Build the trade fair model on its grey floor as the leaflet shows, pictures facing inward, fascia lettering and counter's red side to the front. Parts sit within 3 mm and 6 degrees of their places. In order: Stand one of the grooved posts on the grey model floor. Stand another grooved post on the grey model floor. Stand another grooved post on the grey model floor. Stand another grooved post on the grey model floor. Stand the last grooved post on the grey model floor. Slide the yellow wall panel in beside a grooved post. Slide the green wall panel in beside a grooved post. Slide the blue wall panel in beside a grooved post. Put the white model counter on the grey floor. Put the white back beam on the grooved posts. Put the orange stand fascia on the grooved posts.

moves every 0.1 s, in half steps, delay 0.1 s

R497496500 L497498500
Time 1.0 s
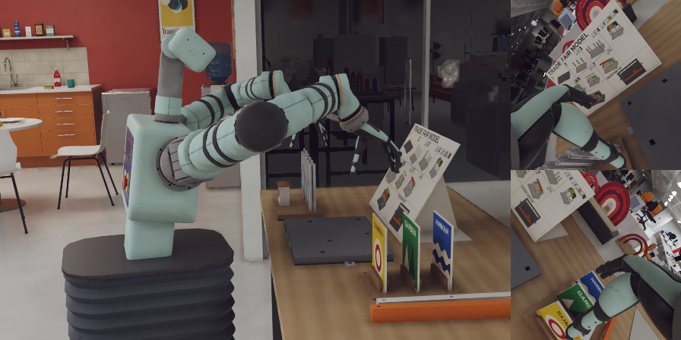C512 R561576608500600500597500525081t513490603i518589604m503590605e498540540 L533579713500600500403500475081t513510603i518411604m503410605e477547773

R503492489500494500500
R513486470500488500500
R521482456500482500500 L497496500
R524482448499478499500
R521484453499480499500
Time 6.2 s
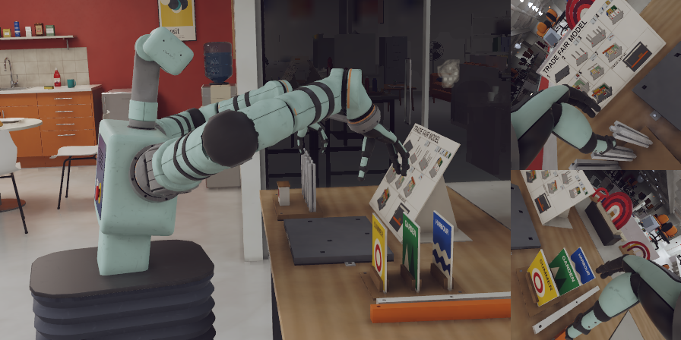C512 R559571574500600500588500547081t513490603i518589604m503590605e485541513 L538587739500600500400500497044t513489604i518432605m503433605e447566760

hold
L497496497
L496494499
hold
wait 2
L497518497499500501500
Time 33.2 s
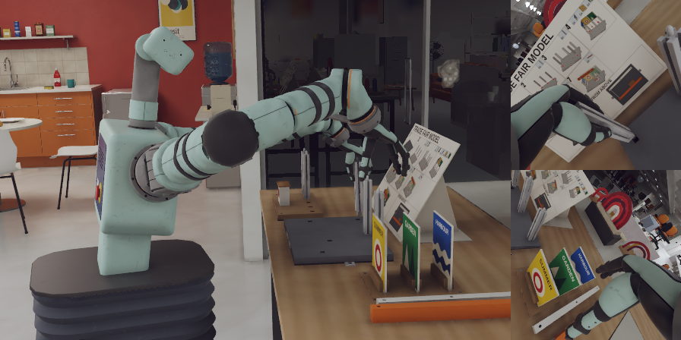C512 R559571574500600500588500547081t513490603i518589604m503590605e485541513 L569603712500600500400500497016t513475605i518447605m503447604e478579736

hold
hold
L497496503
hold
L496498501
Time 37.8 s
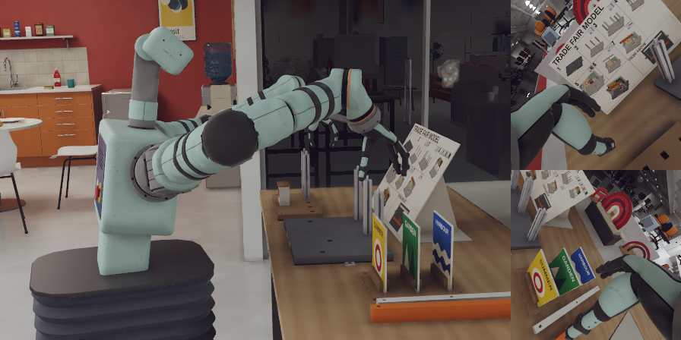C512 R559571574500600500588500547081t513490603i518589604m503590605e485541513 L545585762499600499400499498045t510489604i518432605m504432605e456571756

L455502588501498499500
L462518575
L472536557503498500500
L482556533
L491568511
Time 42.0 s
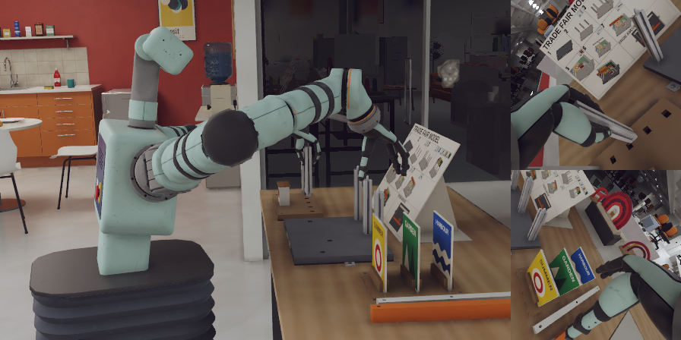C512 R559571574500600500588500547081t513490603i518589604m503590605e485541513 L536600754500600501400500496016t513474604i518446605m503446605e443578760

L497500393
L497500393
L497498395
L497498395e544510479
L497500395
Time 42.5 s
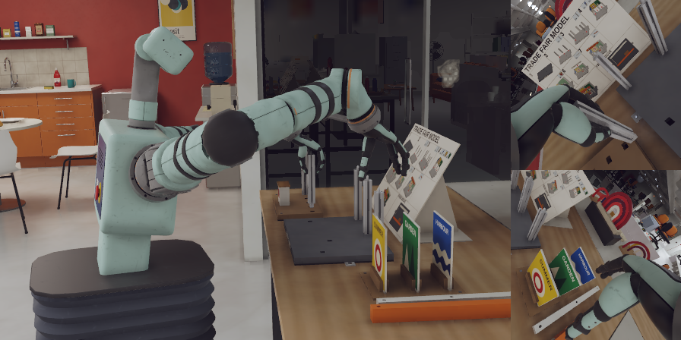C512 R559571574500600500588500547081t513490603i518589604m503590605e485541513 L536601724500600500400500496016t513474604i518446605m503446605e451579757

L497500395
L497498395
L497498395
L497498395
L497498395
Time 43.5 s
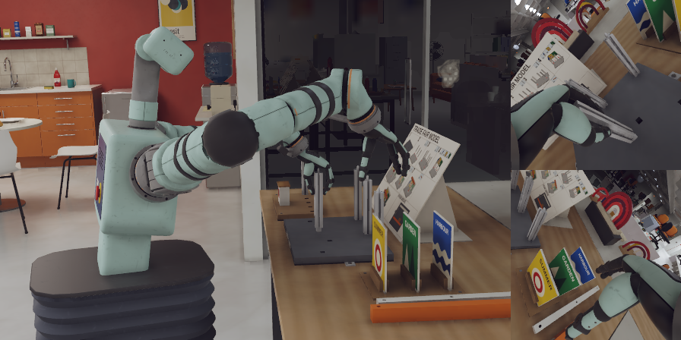C512 R559571574500600500588500547081t513490603i518589604m503590605e485541513 L536602662500600500400500496015t513474604i518446605m503446605e483576729

L496500405
L496498417499502499500e533500431
L496496436
L497496458
L496496479
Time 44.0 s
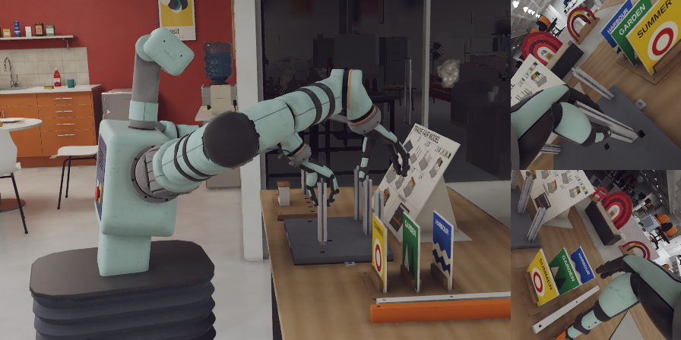C512 R559571573500600500588500547081t513490603i518589604m503590605e485542513 L536603642500600500400500497015t513474604i518446605m503446605e491574712

hold
hold
hold
hold
hold
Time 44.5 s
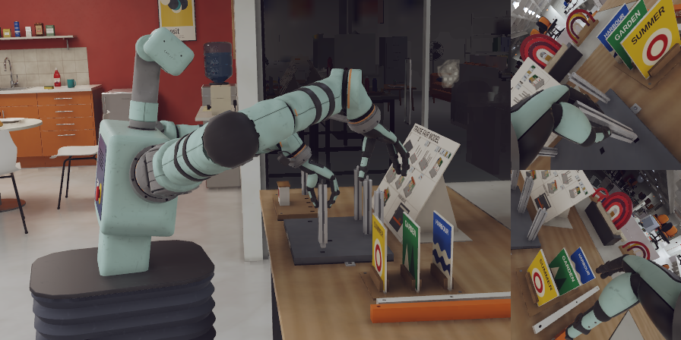C512 R559571574500600500588500547081t513490603i518589604m503590605e485542513 L536603641500600500400500497015t513474604i518446605m503446605e491574711

hold
L497498503
hold
L497496503
hold
hold
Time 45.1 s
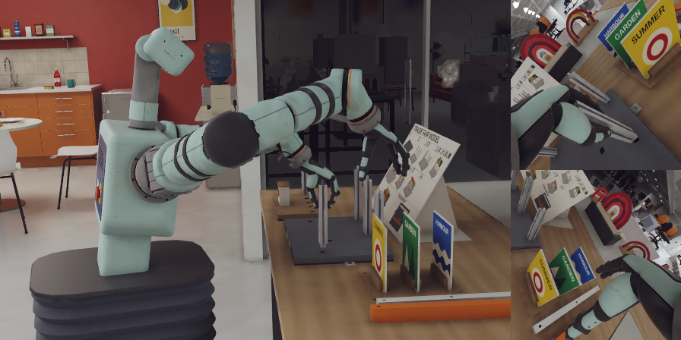C512 R559571574500600500588500547081t513490603i518589604m503590605e485542513 L536603641500600500400500497015t513474604i518446605m503446605e491574712

L497502503501504499500
L496508504501506499500
L496506504499504499500
L497502503
L497504500
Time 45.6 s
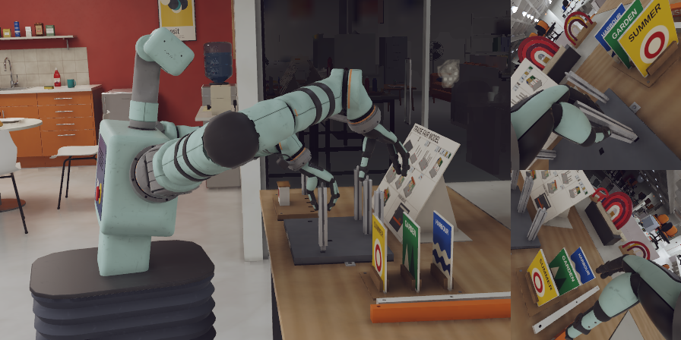C512 R559571574500600500588500547081t513490603i518589604m503590605e485542513 L536605641501600500400501500015t513474604i518446605m503446605e491576713

L497508500
L497510500
L496510501
L497510503
L497508503
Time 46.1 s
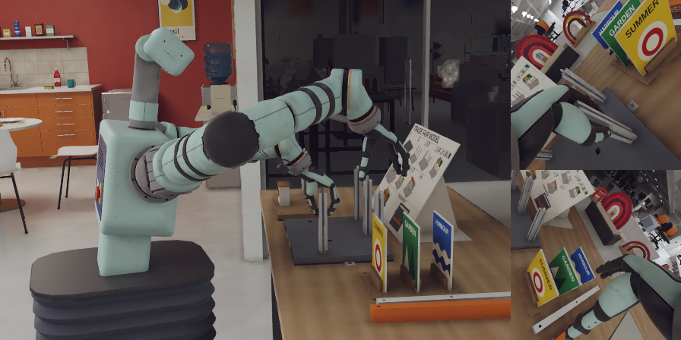C512 R559571574500600500588500547081t513490603i518589604m503590605e485542513 L536609641501600500400501500015t513474604i518446605m503446605e490579713

hold
L497498500
hold
hold
Lt498507500i500493500m500493500
Lt497519499i500488500m500489499
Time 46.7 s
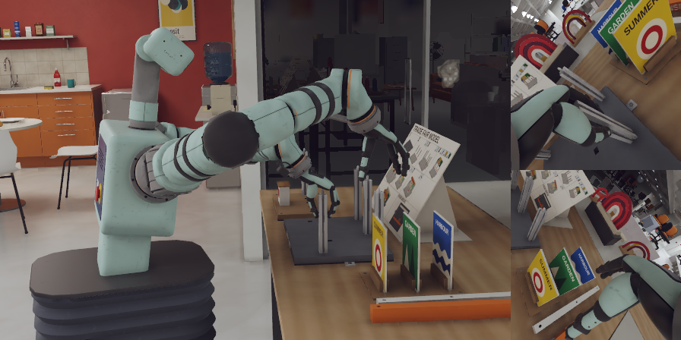C512 R559571574500600500588500547081t513490603i518589604m503590605e485542513 L536610641501600500400501500021t513476604i518443605m503443605e490579713

Lt497519499i499489499m501490498
Li500488499m500487499
Lt499505500i500495500m500493501
Lt500499501i500498501m500497502
Lt500497501i500501501m500501501
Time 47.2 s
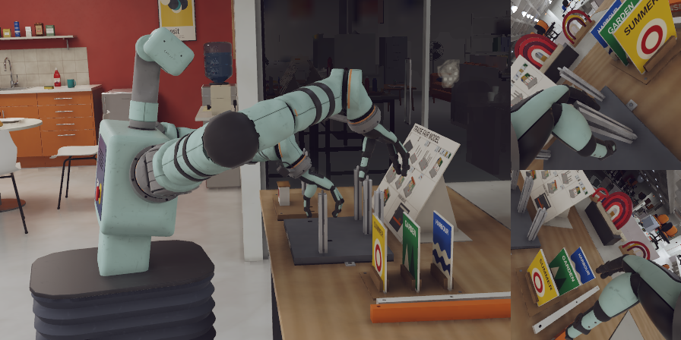C512 R559571574500600500588500547081t513490603i518589604m503590605e485542513 L536610641501600500400501500049t510492604i518431605m503430605e490579713

hold
Lt500498500i500501500m500501500
hold
Lt500499500
hold
L496494501
L497476500
L499452499
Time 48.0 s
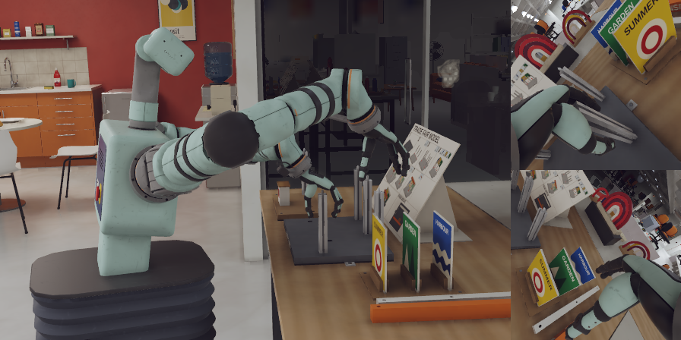C512 R559571574500600500588500547081t513490603i518589604m503590605e485542513 L536609641501600500400501500045t510489604i518432605m504432605e491578713

L499434501
L497422503
L496426501e504456493
L496436501e503464492
L499450501
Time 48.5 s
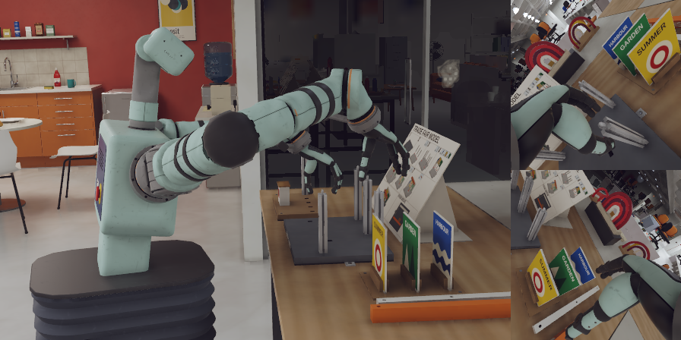C512 R559571574500600500588500547081t513490603i518589604m503590605e485541513 L536591641501600499400501500044t510489604i518432605m504432605e492565711

L499464501
L497482503
L496492501
hold
hold
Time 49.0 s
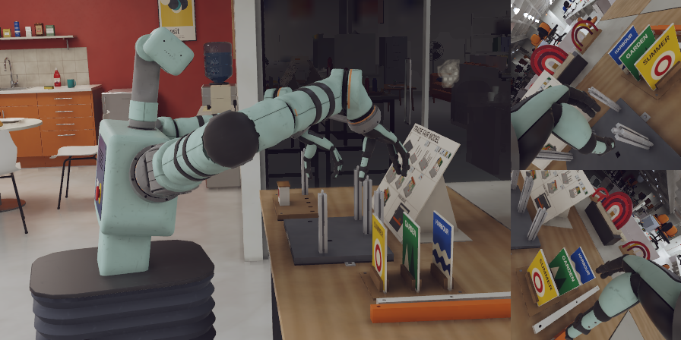C512 R559571574500600500588500547081t513490603i518589604m503590605e485541513 L536585641501600499400501500044t510489604i518432605m504432605e492562711

B500501500
B502509500
L497498503 B505523501
B508536501
B510546501
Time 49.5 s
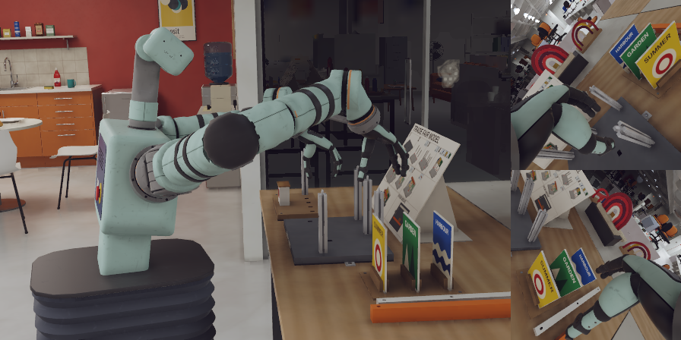C512 R559572579500600501588500547081t513490603i518589604m503590605e485541523 L535585646501600500400501500044t510489604i518432605m504432605e491562721

B511549501
B510544501
B508534501
B504519501
hold
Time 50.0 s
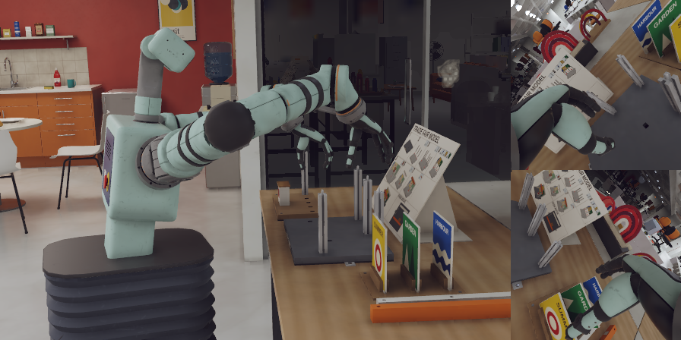C512 R557571606500600499588500548081t513490603i518589604m503590605e483541544 L533585674501600499400501500044t510489604i518432605m504432605e489562741

hold
hold
hold
hold
hold
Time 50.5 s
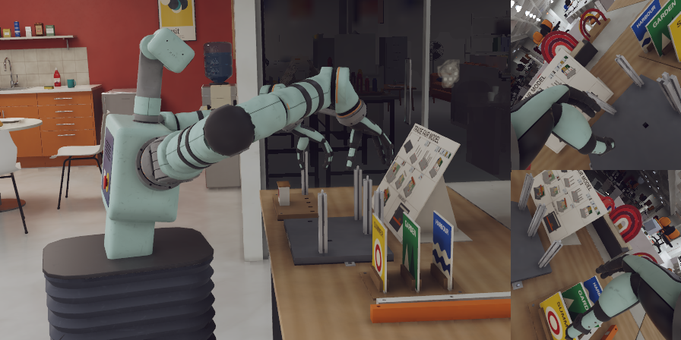C512 R557571604500600500588500548081t513490603i518589604m503590605e484541544 L533585672501600500400501500044t510489604i518432605m504432605e489562742

hold
hold
L497498525
R497496503 L498498561
L498498586
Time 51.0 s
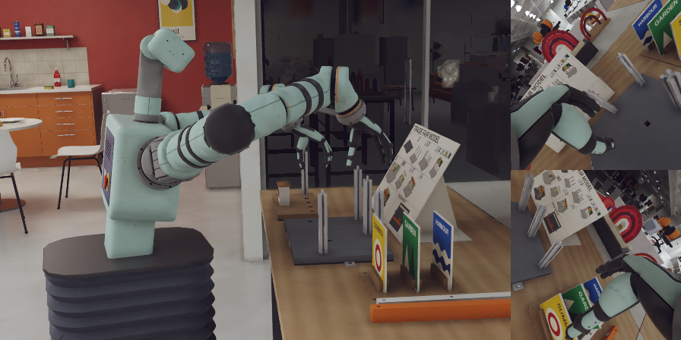C512 R557571604500600500588500548081t513490603i518589604m503590605e484541544 L534585678501600500400501500044t510489604i518432605m504432605e487563747

L498498598e467524569
L500498602e463526568
L498498600501498501500e459524564
L497498599
L498498600
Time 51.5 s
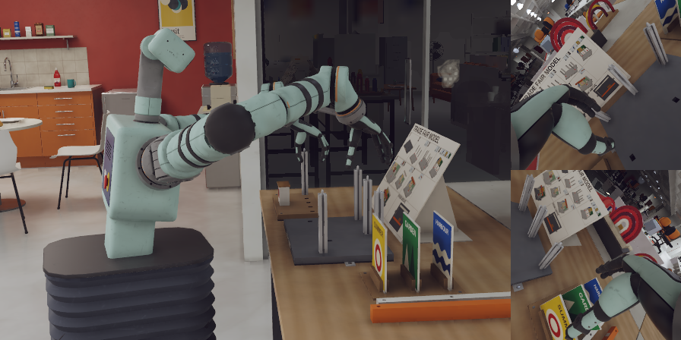C512 R557571605500600500588500548081t513490603i518589604m503590605e483541544 L534585706501600499400501499044t510489604i518432605m504432605e476569767

L500500602
L500498602
L500498602e455522540
L500498599501498501500e458522534
L500500599
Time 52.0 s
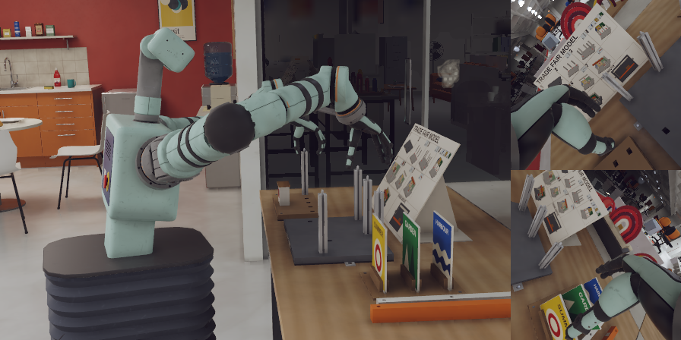C512 R557571605500600500588500548081t513490603i518589604m503590605e484542544 L535586734501600499400501499044t510489604i518432605m504432605e462574780

L498498600
L498498600
L498498600501498499500
L498498600
L500500599e479510510
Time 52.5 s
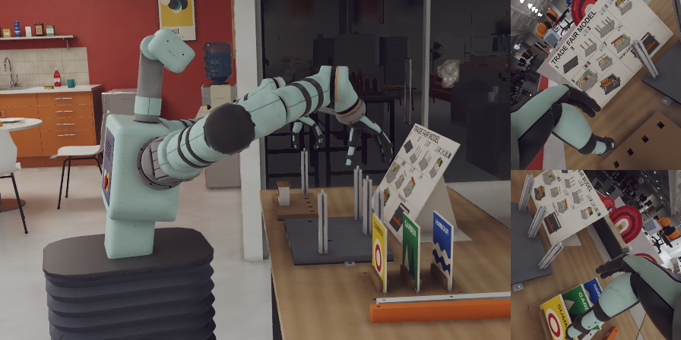C512 R557571605500600500588500548081t513490603i518589604m503590605e484542544 L535586762501600500400501498044t510489604i518432605m504432605e450576787

L500500599e486510506
L500498596e492504503
L500498591503498500500
L498500581
L498498561
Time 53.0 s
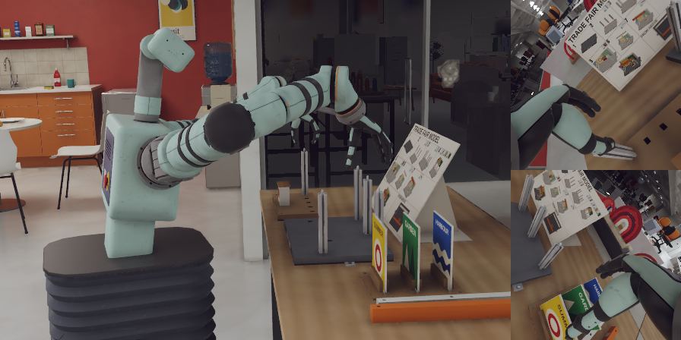C512 R557571605500600500588500548081t513490603i518589604m503590605e483541544 L536587788500600500400500497044t510489604i518432605m504432605e447577788

L499496541
L499496518
hold
hold
hold
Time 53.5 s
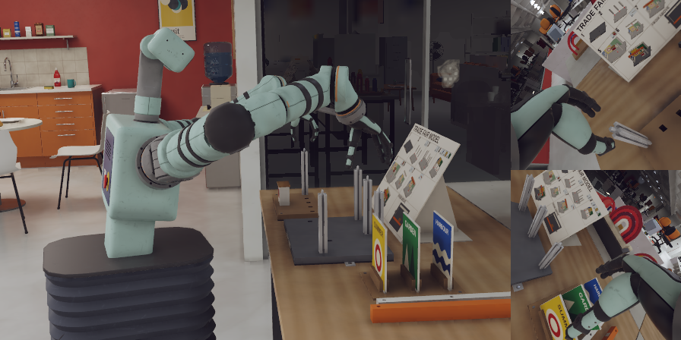C512 R557571605500600500588500548081t513490603i518589604m503590605e483541544 L536587793501600500400501497044t510489604i518432605m504432605e448576788

L497498500
L499508501
L500528503499498501500
L499546501
L497558500
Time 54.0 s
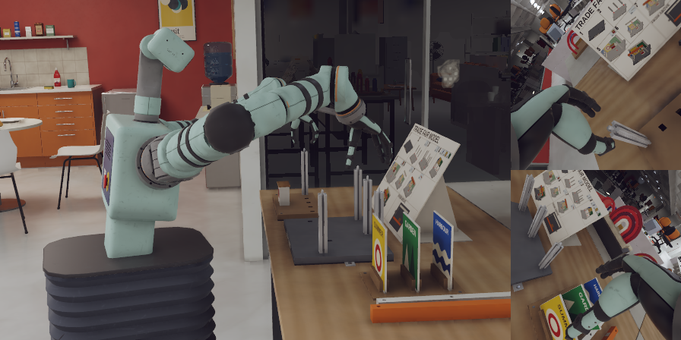C512 R557571605500600500588500548081t513490603i518589604m503590605e483541544 L536591794500600500400500496044t510489604i518432605m504432605e447579788

L499560499
L499556499
L497550500
L497540500
L499524499
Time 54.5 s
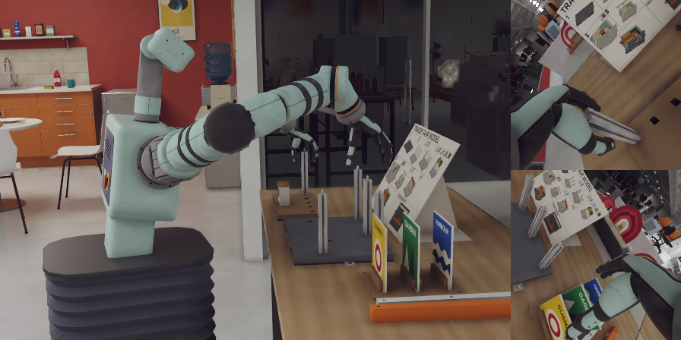C512 R557571605500600500588500548081t513490603i518589604m503590605e483541544 L536607794500600500400500496044t510489604i518432605m504432605e444588788

L499508499
hold
hold
Lt501493500i500506500m500506500
Lt502485500i500512500m500512500
Li500512500m500512500
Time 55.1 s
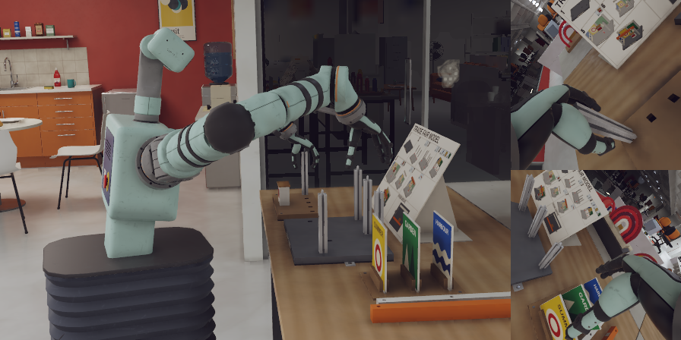C512 R557571605500600500588500548081t513490603i518589604m503590605e483541544 L536610794500600500400500496033t511483604i518438605m504437605e444588787

L497498500i500509500m500509500
Lt500496500
Lt500498500
Lt500496500i500503500m500503500
Lt501494499i500504499m500504499
Lt501492499i500505499m500505499
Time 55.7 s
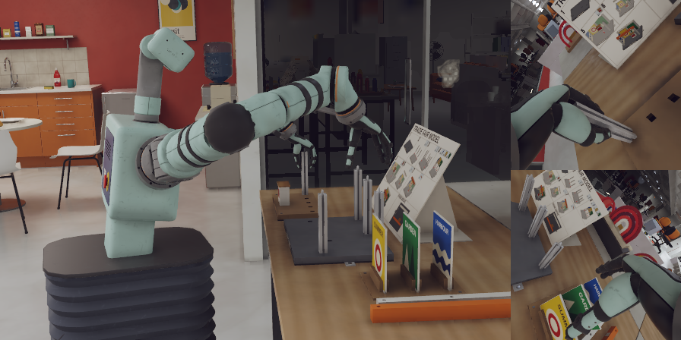C512 R557571605500600500588500548081t513490603i518589604m503590605e483541544 L536610794500600500400500496016t512475605i518446606m503446606e443588787

Lt502491498m500505498
Lt502490498
Lt502489496i499505498m500505497
L499492499
L497470497
L497448492
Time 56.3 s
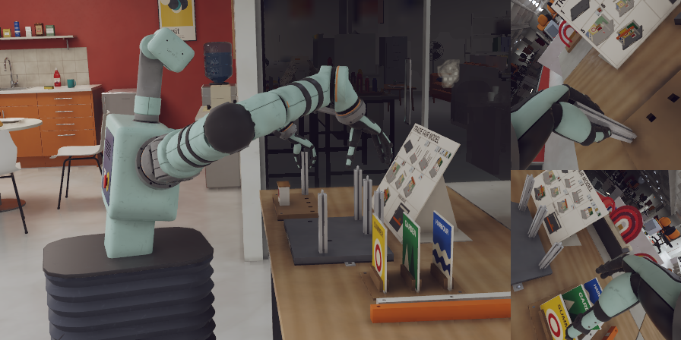C512 R557571605500600500588500548081t513490603i518589604m503590605e484541544 L536609794500600500400500496015t514474604i517446605m503447605e444587788

L496450467
L496466439
L496482414e511506494
L494494398
L494500393
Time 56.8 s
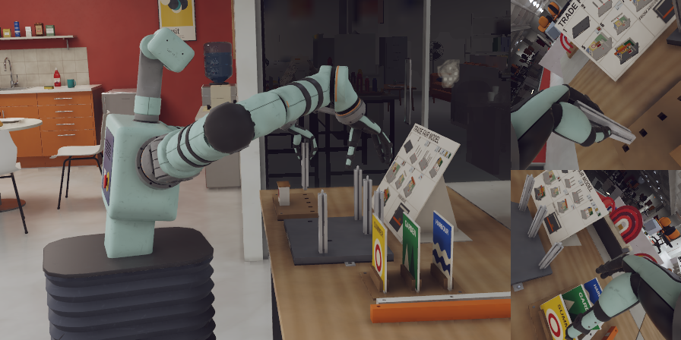C512 R557571605500600500588500548081t513490603i518589604m503590605e484541544 L535600779500600501400500496015t514474604i517446605m503447605e445585787

L496502391
L496502391
L494500393
L494500393497502500500
L494502393e547508470
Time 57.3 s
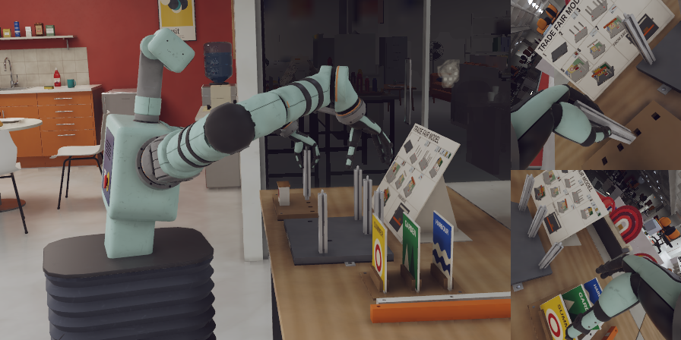C512 R557571605500600500588500548081t513490603i518589604m503590605e484541544 L535602748500600501400500496015t514474604i517446605m503447605e454585783

L494500395e551508463
L494500395
L494500401
L494500409
L496498431
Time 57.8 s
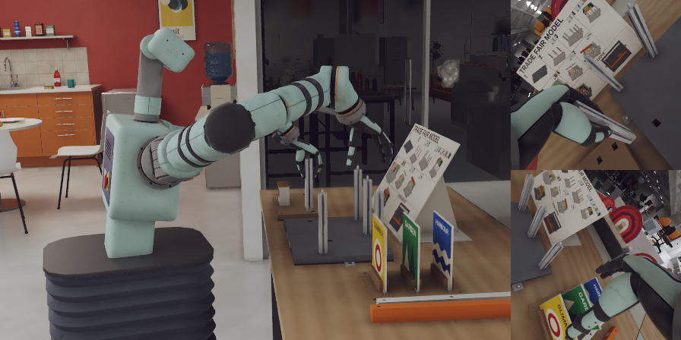C512 R557571605500600500588500548081t513490603i518589604m503590605e483541544 L534603720500600500400500497015t514474604i517446605m503447605e468585772

L496498456
L496498479
hold
hold
hold
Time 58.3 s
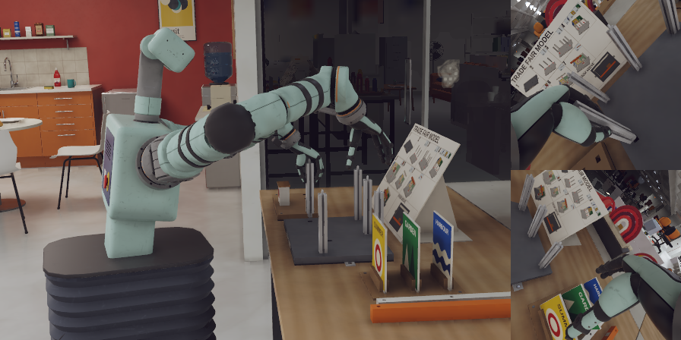C512 R557571605500600500588500548081t513490603i518589604m503590605e483541544 L533603711500600500400500497015t514474604i517446605m503447605e471584769

hold
hold
L499498501499506499500
L497502503496512499500
L496504504496512499500
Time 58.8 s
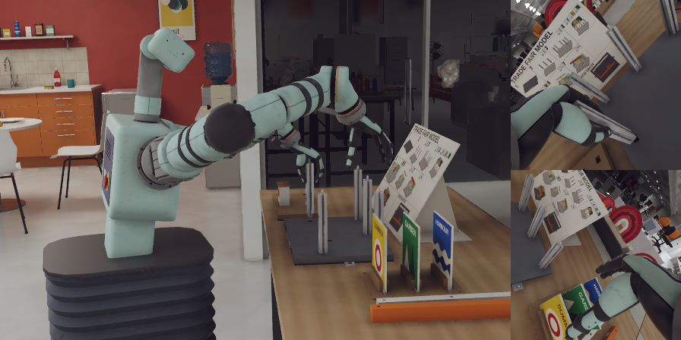C512 R557571605500600500588500548081t513490603i518589604m503590605e483541544 L534604711500600499400500500015t514474604i517446605m503447605e470586770

L499504504497512500500
L497502503
L497500500
L497504500
L497508500
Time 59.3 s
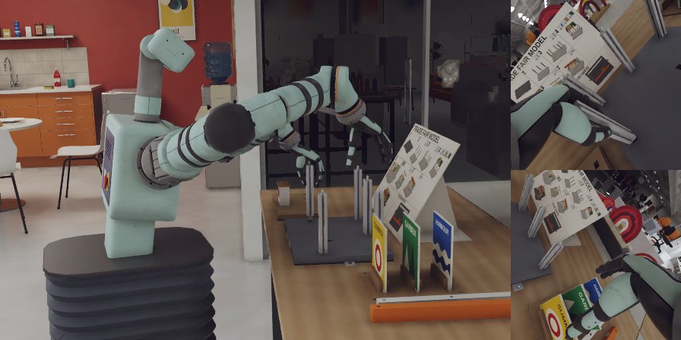C512 R557571605500600500588500548081t513490603i518589604m503590605e483541544 L534606711500600497400500507015t514474604i517446605m503447605e468588770

L497510500e497520494
L497512503e496520496
L497510503
L497508500
L497504500
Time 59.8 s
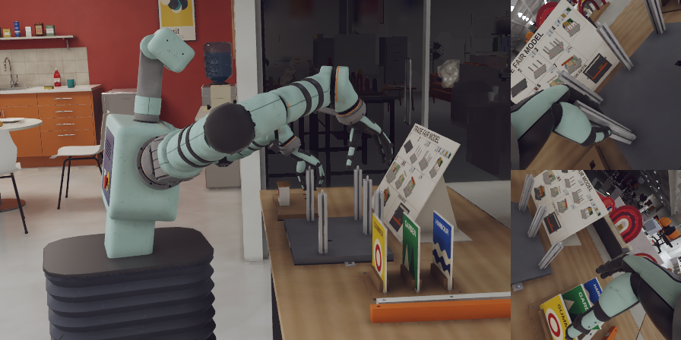C512 R557571605500600500588500548081t513490603i518589604m503590605e483541544 L534609711500600497400500507015t514474604i517446605m503447605e468592770

hold
Lt498500500i501501500m500499501
Lt498499501
Lt498507500i501494500m500493500
Lt497518499i499488500m500490499
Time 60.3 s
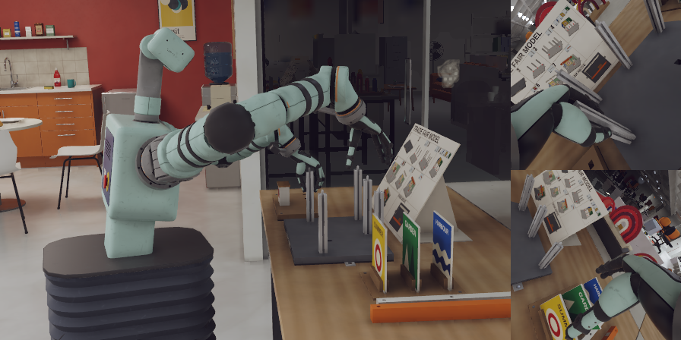C512 R557571605500600500588500548081t513490603i518589604m503590605e483541544 L534610711500600497400500507019t513476605i518445605m503445605e468592770

Lt498516498i497489499m500490498
Lt498512498i499489499m500489499
Lt500503500i500495500m500494501
Lt500499501i501498501
Lt500497501i501501501m500500501
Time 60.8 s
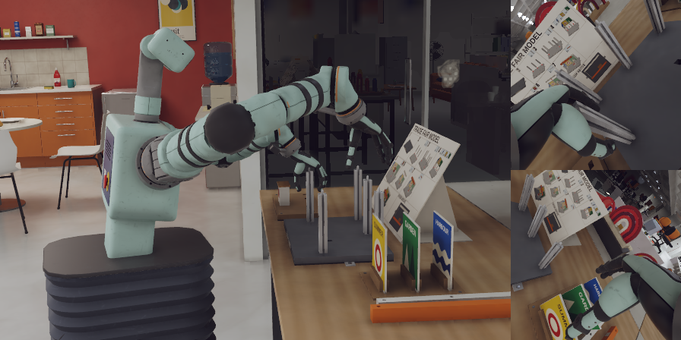C512 R557571605500600500588500548081t513490603i518589604m503590605e483541544 L534610711500600497400500507048t510492604i517431605m503432605e468592770

hold
hold
hold
R500510492500508500500t500502501i500498501m500497500 L497468500
R503524483500518500500t500508501i500492501m500492500 L497438500
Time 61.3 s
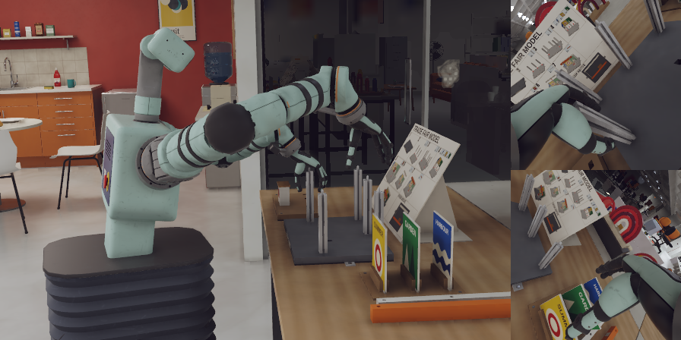C512 R557573603500600500590500544081t513491604i518588605m503588605e483541544 L534605711500600497400500507045t510489604i517432606m503432605e468590770

R506532477500526500500t500511501i500489501m500488500 L496416501
R509540477500530500500t500512500i500488500m500488500 L494404508
R510542479500532500500t500512500i500489500m500488500 L484412530500498500500
R509542480499532499500t500512500i500489500m500488500 L473428555500496500500e476456532
R507538482499528499500t500514500i500488500m500488500 L466450576500496500500e458476542
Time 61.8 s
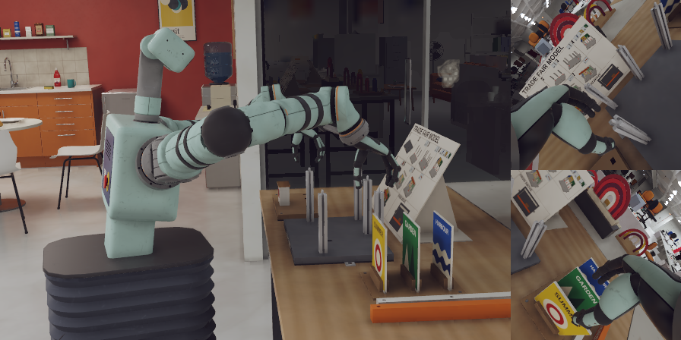C512 R561585597500600500599500516047t513509605i518569606m503569605e482543543 L530584719500600497400501505044t510489604i517432606m503432605e468574775

R506532483500524500500t500504500i500496500m500495500 L460470588500494500500e442488549
R503522489500518500500t500511499i500495499m500497499 L456480592501494501500e433492549
R501516493499514499500t500500499i500497500m500498500 L457482593501494501500e431494544
R501506496t500503500i500496500m500496500 L459480592501494501500e431494538
R499500499500502500500t501509498i500493499m500496499 L457482590501494501500e426492534
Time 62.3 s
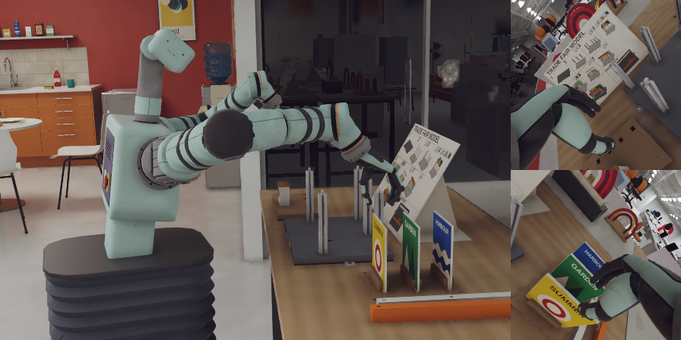C512 R562591594500600500600500503033t513517604i518562605m504562605e483544543 L519578744501600498400501499044t510489604i517432606m503432605e449571788

Rt502524494i500484496m500492498 L456482592501494501500e429494528
Rt500501500i500499500m500499500 L457482593503492500500
Rt499492502i500505501m500501501 L459482592503492500500
L460480590501494501500
L462484583501494501500e446494508
